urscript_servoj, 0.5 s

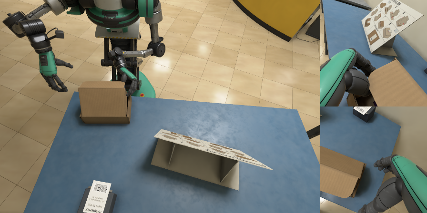R joints 82 45 -56 103 70 -91 60, 536 -134 1028, -21 26 -94, 97 -7 -24, 96, tips 15 -12 123, 21 105 124, 4 106 125, -13 106 121, -28 104 102. L joints 19 12 -40 119 -44 -92 130, 526 115 906, 84 -17 -52, -20 -98 1, 0, tips 14 -39 123, 19 -53 125, 5 -52 125, -12 -45 121, -28 -49 110. Torso joints 229. Base. Camera 1045 259 1631, -52 4 -85, 0 100 4
servoj([1.4304, 0.7924, -0.9692, 1.7943, 1.2247, -1.5949, 1.0423]) # right
rq_move(0) # right
set_thumb([0.015, -0.012, 0.123]) # right
set_index([0.021, 0.105, 0.124]) # right
set_middle([0.004, 0.106, 0.125]) # right
set_ring([-0.013, 0.106, 0.121]) # right
set_little([-0.028, 0.104, 0.102]) # right
servoj([0.3245, 0.2153, -0.7001, 2.0796, -0.7726, -1.5985, 2.2636]) # left
rq_move(255) # left
set_thumb([0.014, -0.039, 0.123]) # left
set_index([0.019, -0.053, 0.125]) # left
set_middle([0.005, -0.052, 0.125]) # left
set_ring([-0.012, -0.045, 0.121]) # left
set_little([-0.028, -0.049, 0.110]) # left
set_torso([0.229])
set_base([0.000, 0.000, 0.0000])

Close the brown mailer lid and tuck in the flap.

servoj([1.5839, 0.3829, -1.1840, 1.4243, 1.1223, -1.6692, 0.9276]) # right
set_index([0.021, 0.106, 0.125]) # right
set_ring([-0.013, 0.107, 0.121]) # right
set_little([-0.029, 0.104, 0.103]) # right
servoj([0.3293, 0.2111, -0.6985, 2.0721, -0.7603, -1.5997, 2.2529]) # left
rq_move(254) # left
set_thumb([0.014, -0.055, 0.116]) # left
set_index([0.019, -0.039, 0.120]) # left
set_middle([0.004, -0.047, 0.123]) # left
set_torso([0.228])
set_base([0.000, 0.000, 0.0001])
